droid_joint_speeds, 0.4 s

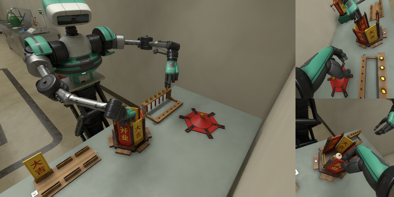R joints 75 13 -59 37 99 -99 -90, 544 -84 161, -9 2 -100, -42 90 5, 0, tips 15 39 124, 23 51 125, 6 53 124, -10 43 56, -22 42 51. L joints 75 62 -64 87 101 -69 -34, 536 272 242, 0 0 -100, -58 81 0, 34, tips 15 -22 124, 24 -71 125, 6 -71 126, -10 -40 66, -21 -39 59. Torso joints 348. Base. Camera 1018 -415 689, -57 61 -55, 73 68 -1

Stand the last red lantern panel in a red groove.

[-0.02, 0.01, 0.02, -0.03, 0.02, -0.01, -0.05, 1.00, -0.001, -0.006, 0.007, 0.001, 0.004, 0.002, 0.000, 0.005, 0.004, 0.000, 0.000, 0.000, 0.000, 0.000, 0.000, 0.00, 0.00, 0.00, 0.00, 0.00, 0.00, 0.00, 0.65, 0.000, 0.000, 0.000, 0.000, 0.000, 0.000, 0.000, 0.000, 0.000, 0.000, 0.000, 0.000, 0.000, 0.000, 0.000, 0.000, 0.000, 0.000, 0.000]
